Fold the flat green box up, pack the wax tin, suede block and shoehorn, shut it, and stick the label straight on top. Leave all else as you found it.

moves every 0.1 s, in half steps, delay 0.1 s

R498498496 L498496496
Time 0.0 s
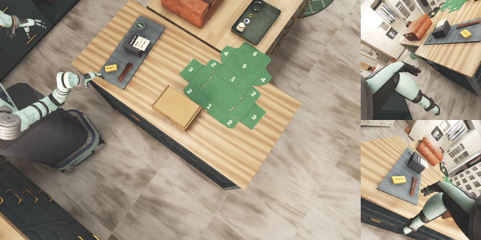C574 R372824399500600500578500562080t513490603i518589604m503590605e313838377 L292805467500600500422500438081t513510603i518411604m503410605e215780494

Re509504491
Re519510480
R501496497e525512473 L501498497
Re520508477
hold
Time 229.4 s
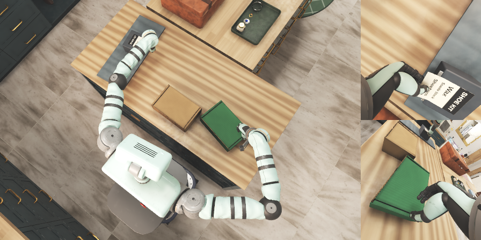C574 R569828323505599488465514593032t512517605i518562605m503562605e581776235 L438839464444554563449418526000t513468605i518455606m504456606e413795384

Lt501491496i499504497m500502497
Lt501486494i499506496m500503497
Lt501488495
Lm500505498
hold
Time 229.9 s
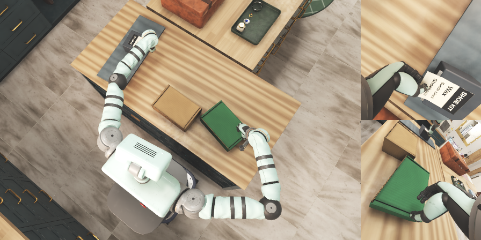C574 R569828324505599488465514593032t512517605i518562605m503562605e581776235 L438839464444554563449418526000t512466603i517457604m503456605e413795384

hold
L496488500
L494480501
L491472500
L489468501
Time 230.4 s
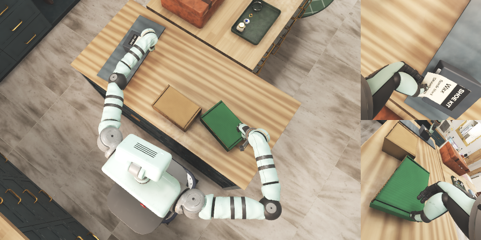C574 R569828323505599488465514593032t512517605i518562605m503562605e581776235 L437836464445555563449418526000t513466603i517457604m503457605e413793384

L487464501
L487464501
L487464501
L490464502
L492462502
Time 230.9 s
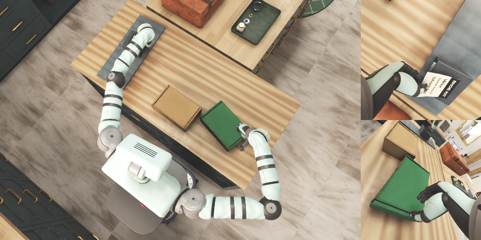C574 R569828323505599488465514593032t512517605i518562605m503562605e581776235 L435828466445555563449418526000t513466603i517457604m503457605e412790384

L491460500
L496452495
L507448486500504500500
L530462460500516500500
L549482434501528502500e449504499
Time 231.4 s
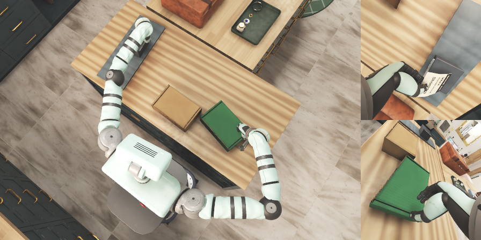C574 R569828324505599487465514593032t512517605i518562605m503562605e581776235 L436816464447555565449418527000t513466603i517457604m503457605e413784384

L556494421500532500500
L562500419499534498500
L565504420498534501500
L565504420498534501500
L565502420497534499500
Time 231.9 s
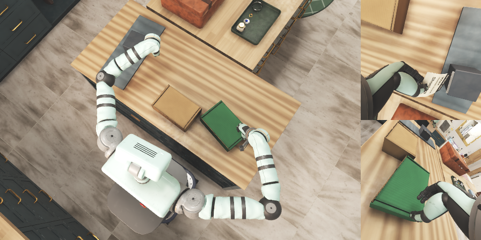C574 R569828323505599488465514593032t512517605i518562605m503562605e581776235 L453815444469553579461417541000t513466603i517457604m503457605e401786383

L565502420497534499500
L563502421497534499500
L563502421499534498500
L565502422500534500500
L565504422498536501500
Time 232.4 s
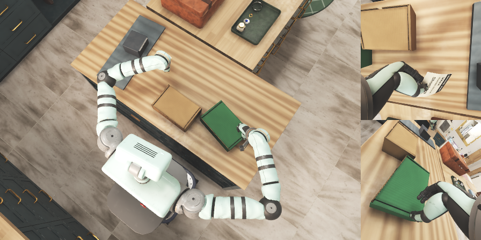C574 R569828323505599488465514593032t512517605i518562605m503562605e581776235 L472816422496554584476418551000t513466603i517457604m503457605e401787383

L564502423497536499500
L564502423499534498500
L562502423500534500500
L562500423498534501500
L562502423498534501500
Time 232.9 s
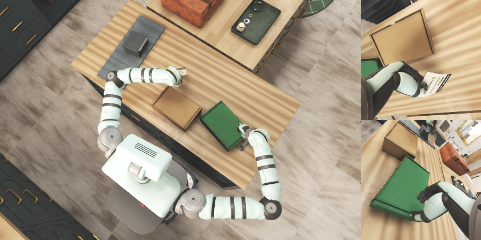C574 R570828323505599487465514593032t512517605i518562605m503562605e581776235 L492818401524554581495418556000t513466603i517457604m503457605e411789384

L563502425500534500500e555520495
L563500425499534498500e558522491
L563500425499534498500
L563502425500534500500
L561502426500534500500t500490496i500505498
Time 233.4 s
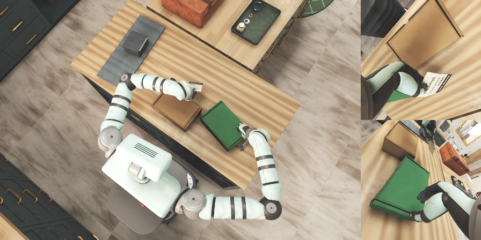C574 R570828323505599488465514593032t512517605i518562605m503562605e581776235 L511819380548554569514418555000t513466603i517457604m503457605e427792382

L561500426499536498500
L562500428499534498500
L563500427499534498500e565520470
L562500428500534500500e565522464
L561502426500534500500
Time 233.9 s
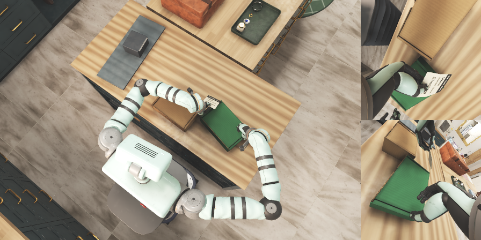C574 R570828323505599488465514593032t512517605i518562605m503562605e581776235 L532820357569555547533418547000t513466603i517457604m503457605e449796374

L561500426499534498500
L562500428499534498500
L558500434499532498500
L534500458499520498500
hold
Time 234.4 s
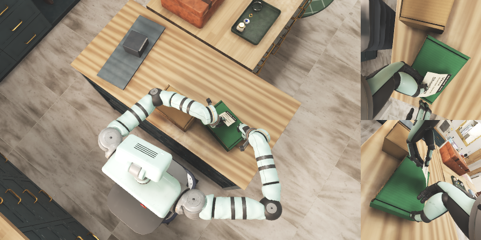C574 R570828323505599488465513593032t512517605i518562605m503562605e581776235 L548821338579555526545418536000t513466603i517457604m503457605e463798363

hold
hold
hold
hold
L497496499
